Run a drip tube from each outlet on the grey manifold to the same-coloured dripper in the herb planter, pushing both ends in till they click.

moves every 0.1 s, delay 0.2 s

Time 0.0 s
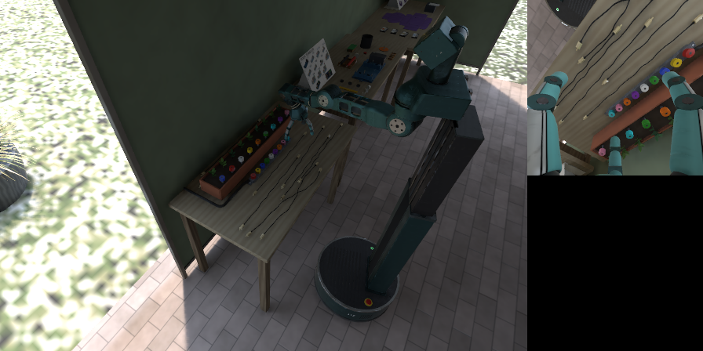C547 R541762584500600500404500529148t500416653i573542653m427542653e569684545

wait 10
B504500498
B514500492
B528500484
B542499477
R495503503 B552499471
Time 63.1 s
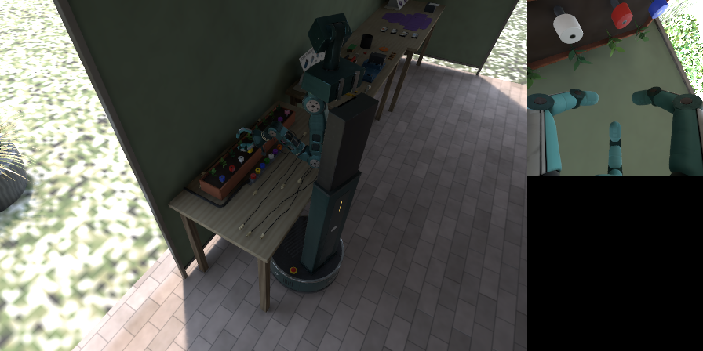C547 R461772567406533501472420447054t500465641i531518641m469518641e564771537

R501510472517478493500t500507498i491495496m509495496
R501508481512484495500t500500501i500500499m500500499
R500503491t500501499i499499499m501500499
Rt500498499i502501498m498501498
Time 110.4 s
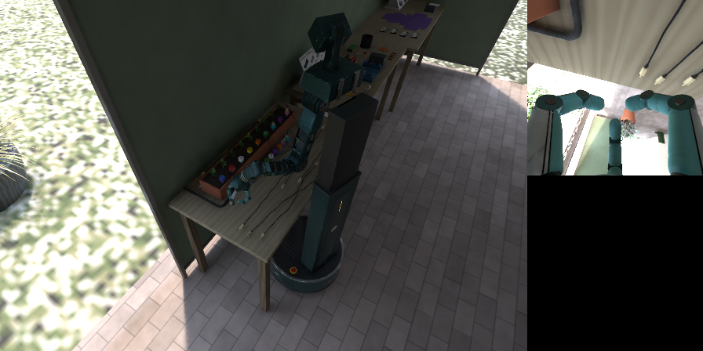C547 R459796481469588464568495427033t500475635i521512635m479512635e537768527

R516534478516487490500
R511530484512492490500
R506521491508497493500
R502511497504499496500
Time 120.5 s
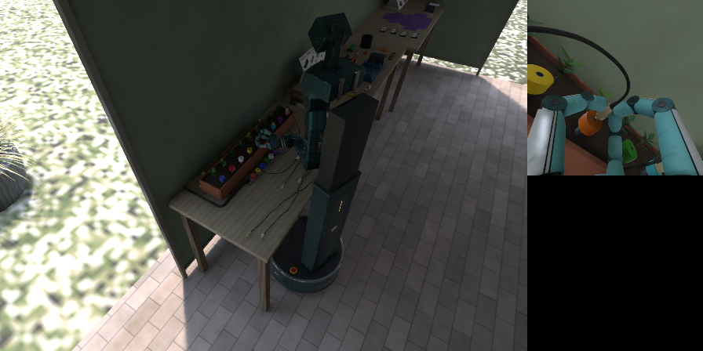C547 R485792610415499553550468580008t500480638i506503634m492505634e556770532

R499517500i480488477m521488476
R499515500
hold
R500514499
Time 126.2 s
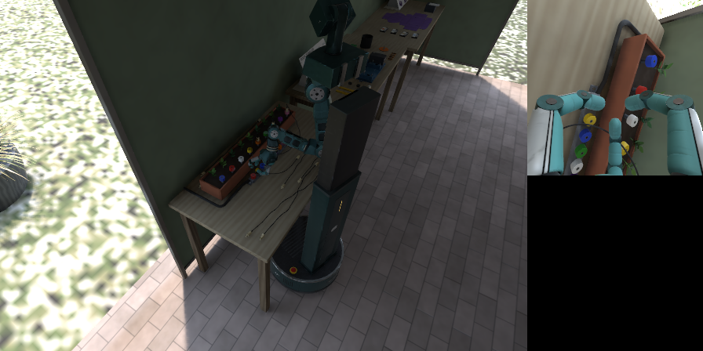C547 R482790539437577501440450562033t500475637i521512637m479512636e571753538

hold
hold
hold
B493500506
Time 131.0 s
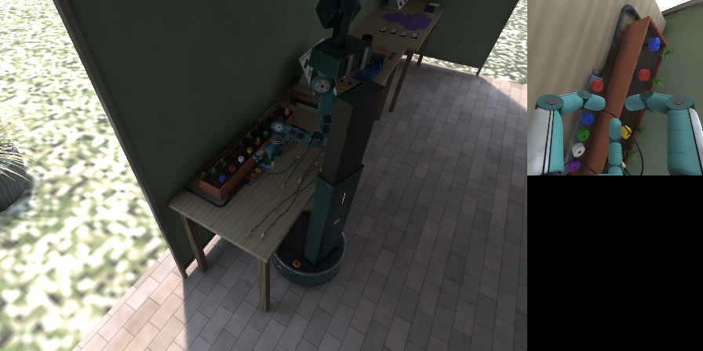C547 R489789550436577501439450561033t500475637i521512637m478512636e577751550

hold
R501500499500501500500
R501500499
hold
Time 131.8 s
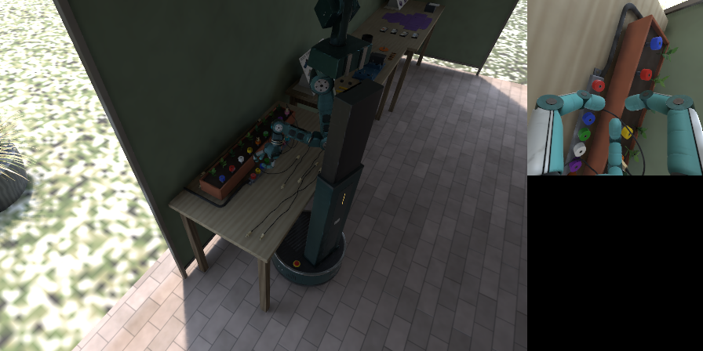C547 R490790550438579501439450561033t500475637i521512637m478512636e578751550

R551526506518500482500
R543532510519500480500
R529535510516499482500
R514533506510499486500
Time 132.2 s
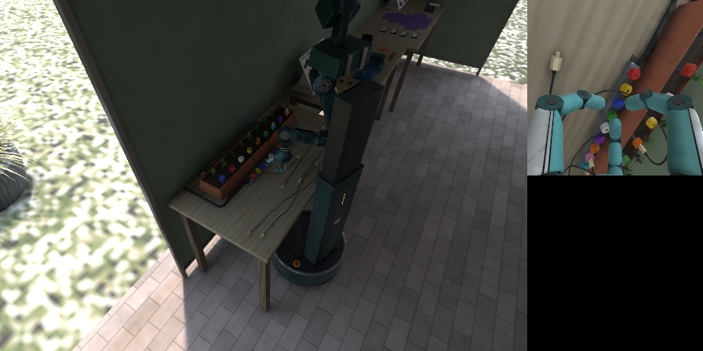C547 R509800552456588518428453552033t500475637i521512637m478512636e587749554

R505524502504500490500
R502512500
hold
hold
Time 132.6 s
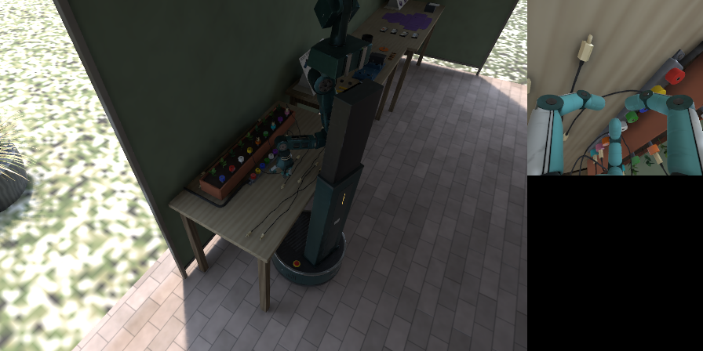C547 R515813554473592529420461546033t500475637i521512637m478512636e583750557

hold
B497500497
B486500487
B470501473
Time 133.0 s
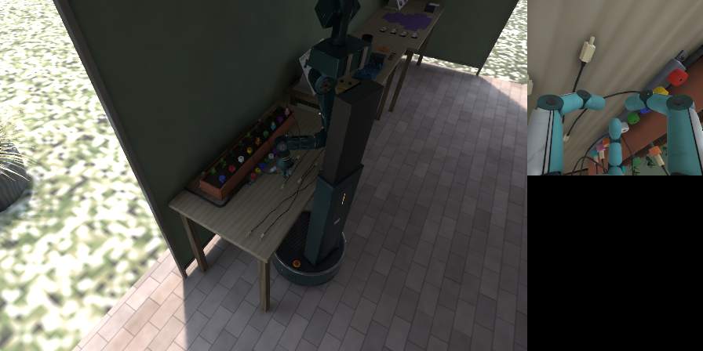C547 R516813554473592529420462546033t500475637i521512637m478512636e582750557

R502499498501500500500 B455501463
B447501458
B445502454
B451501456
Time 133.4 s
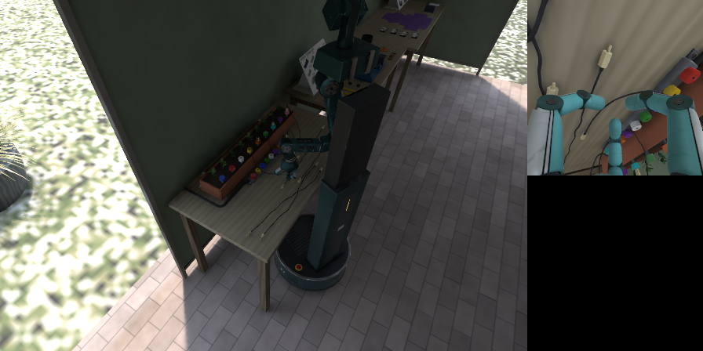C547 R525813549476592531424462554033t500475637i521512637m478512636e590750547

B462501466
B478500480
B493500496
B501500512
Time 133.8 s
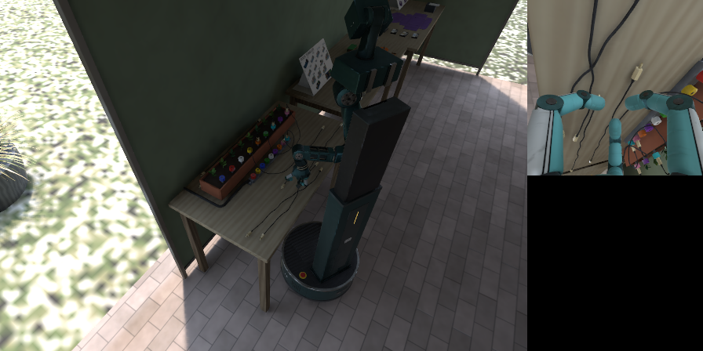C547 R539813538480591535432461562033t500475637i521512637m478512636e603750529

B502500525
B500500539
B499500553
B499500564
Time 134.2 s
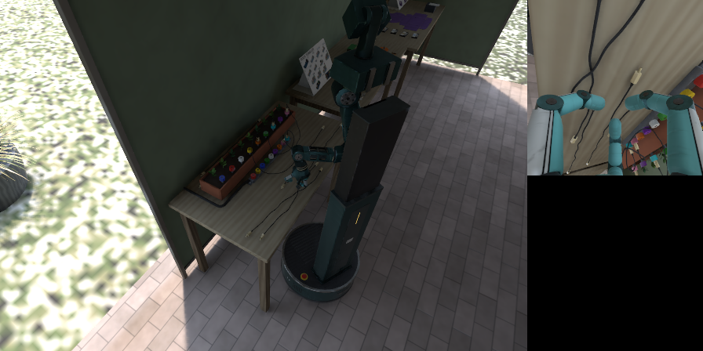C547 R537813536478592533428462559033t500475637i521512637m478512636e604750527

R500500498 B500500571
B500500575
B500500575
B500500572
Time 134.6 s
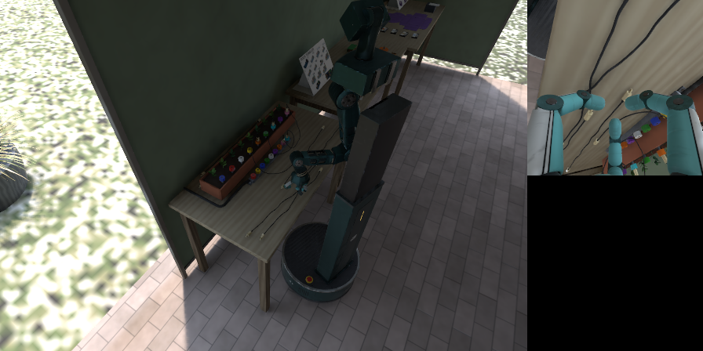C547 R534813524472592529419462544033t500475637i521512637m478512636e600750529

B500500565
B499500555
B499500543
B499500529
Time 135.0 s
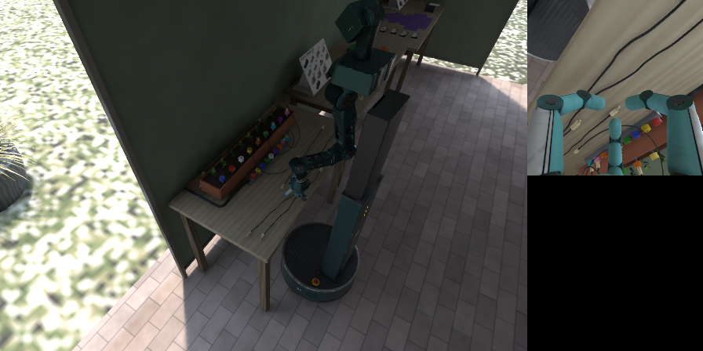C547 R532813513467592523411462527033t500475637i521512637m478512636e596750531

B500500514
R500500502 B507500503
R500500501 B522500499
B538500497
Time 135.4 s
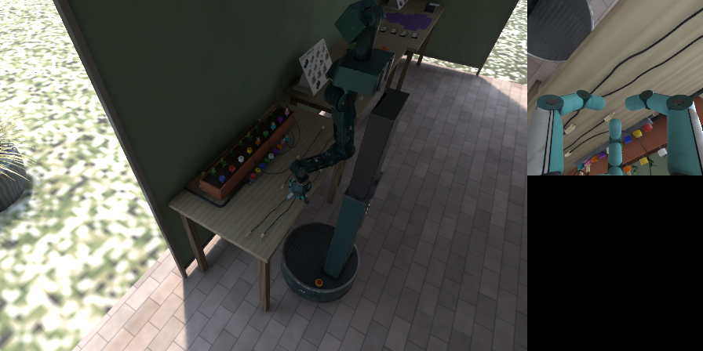C547 R532813509465592520410462520033t500475637i521512637m478512636e594750531

B548499496
B549499496
B543499498
B530500500
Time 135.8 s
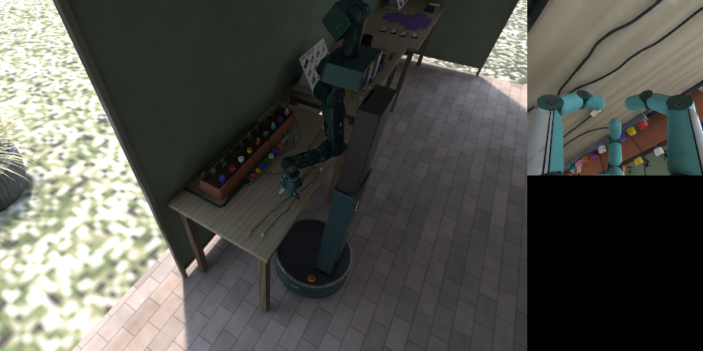C547 R518813517465592520410461520033t500475637i521512637m478512636e583750539

hold
hold
hold
hold
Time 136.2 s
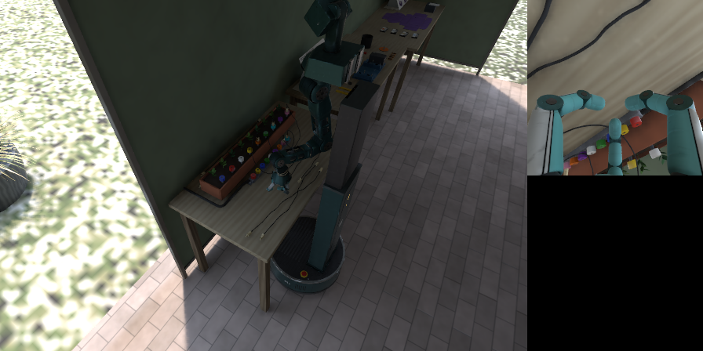C547 R509813524466592520410462521033t500475637i521512637m478512636e572750546

hold
hold
hold
hold
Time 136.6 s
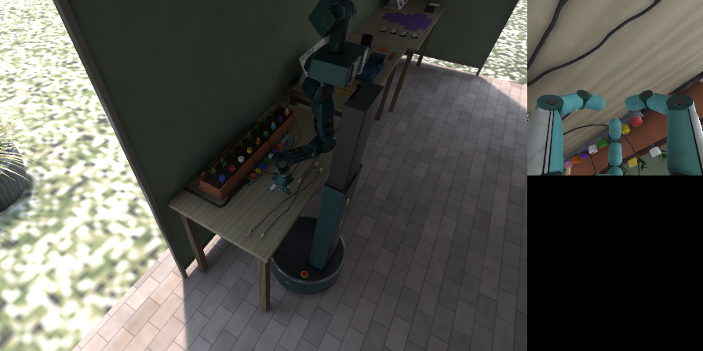C547 R510813523466592520410462520033t500475637i521512637m478512636e573750545

hold
hold
R497499501500500501500
R487492506501501504500
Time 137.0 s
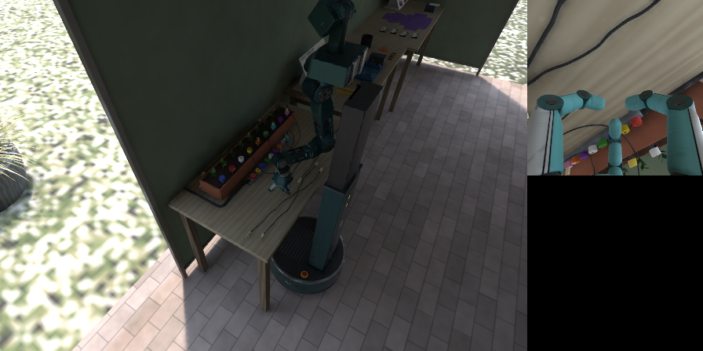C547 R510813523465592520410462520033t500475637i521512637m478512636e572750545

R477484512502501508500
R468475521503502512500
R463469528505503515500
R464465535507504515500
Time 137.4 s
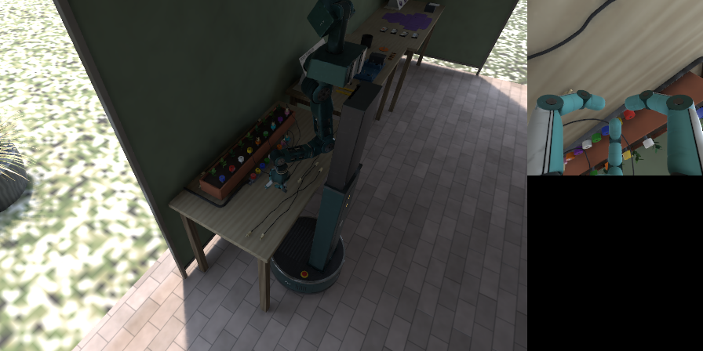C547 R503808527459588522413455520033t500475637i521512637m478512636e572750544

R469465541508504513500
R476466547508504511500
R483468551509505509500
R493471554509506506500
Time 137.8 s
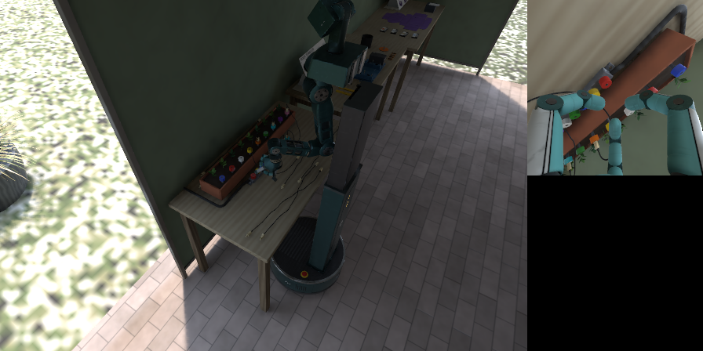C547 R489794542444576532425437520033t500475637i521512637m478512636e572751539

R502476557509506503500
R512483558508506500500
R520490558506506497500
R529499554503506494500
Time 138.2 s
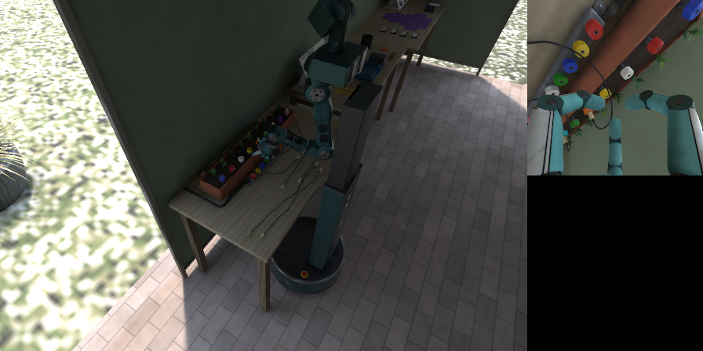C547 R487782566442568545431430517033t500475637i521512637m478512636e571751532

R537508550500506491500
R542517542497505489500
R546525535493504489500
R548531526490504489500
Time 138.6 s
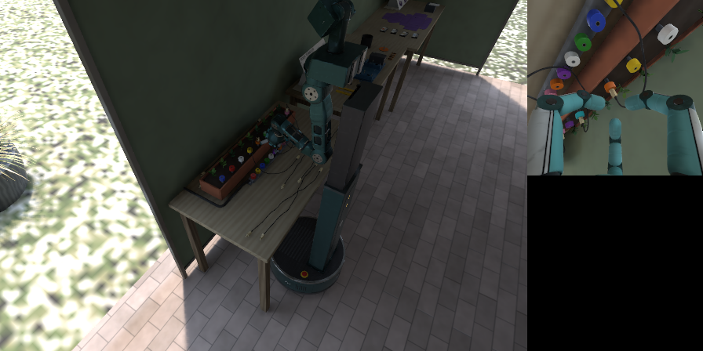C547 R501783588452572550426436521033t500475637i521512637m478512636e566751525

R549535520488504489500
R549538513487504490500
R549539509486504490500
R548537505486504489500
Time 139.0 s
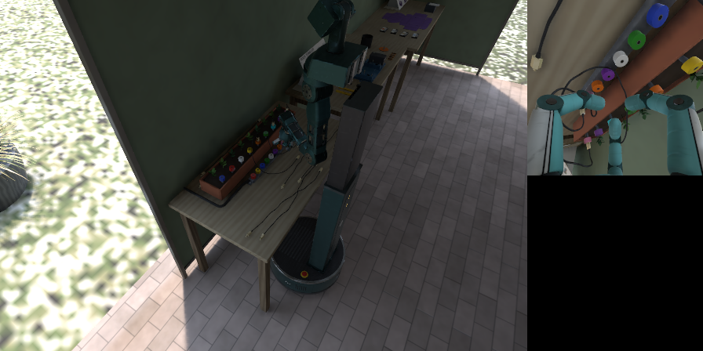C547 R521796598466585541419451533033t500475637i521512637m478512636e559752524

R544532504487503489500
R536524503490502490500
R527516502493502492500
R515508501496501495500
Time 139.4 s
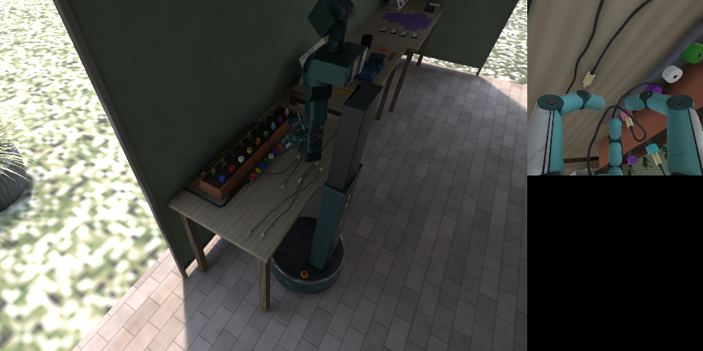C547 R541811600480595525415470544033t500475637i521512637m478512636e554753528

R505503500
R500501499500500499500
hold
R500500500
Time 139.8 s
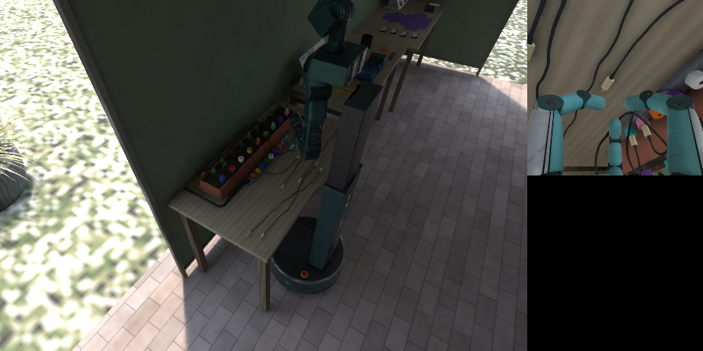C547 R546814600485597520414477546033t500475637i521512637m478512636e553753532

hold
R500502500500500499500
R500514498497502495500
R500527495494503490500
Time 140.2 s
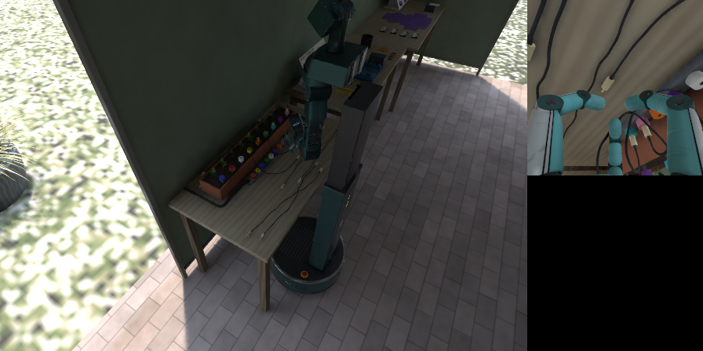C547 R546814600486597520414478546033t500475637i521512637m478512636e553753532

R500530496494502489500
R500526498495500490500
R500519499495500493500
R500512499497500495500
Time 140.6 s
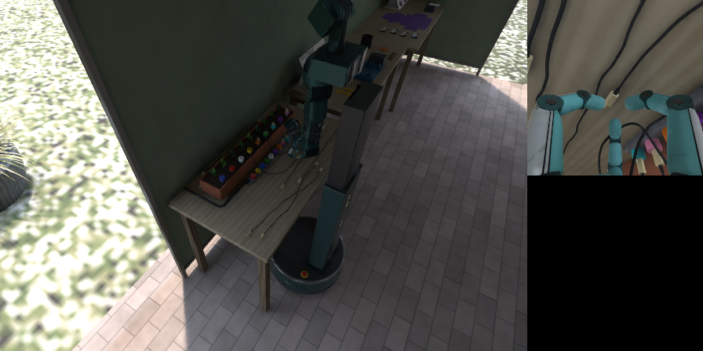C547 R547824598499599514414492550033t500475637i521512637m478512636e552753536

R500507500498500497500
R500505499
hold
hold
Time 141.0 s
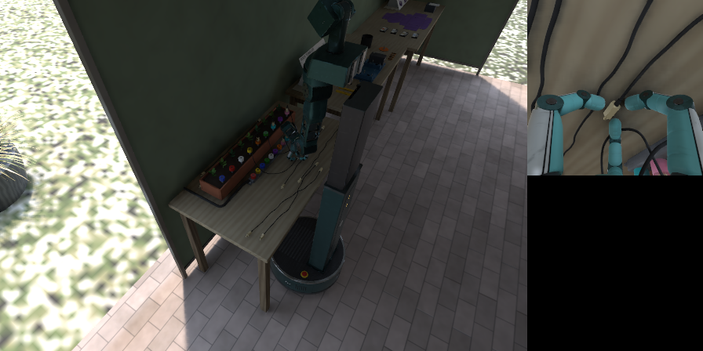C547 R547829598505599509413500550033t500475637i521512637m478512636e550753542

Rt500503500i497499500m502499500
Rt500506500i495497500m504498500
hold
Rt500504500i495497500m504498500
Rt500503500i495497500m504498500
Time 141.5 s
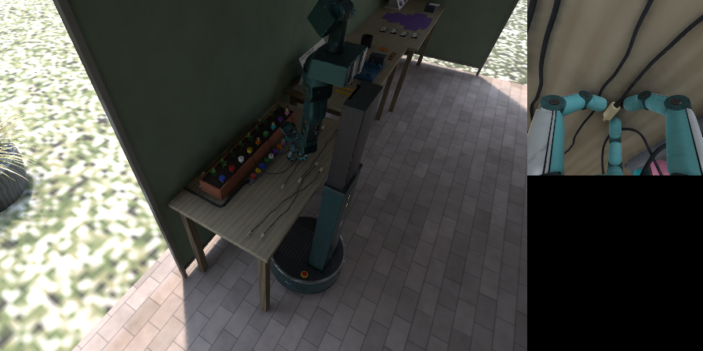C547 R547829598505599509413500550027t500479637i518511637m480511636e550753542

Rt500503500i495497500m504498500
Rt500504500i495497500m504497500
Rt500499500i499500500m501500500
Rt500503497i495497496m506497496
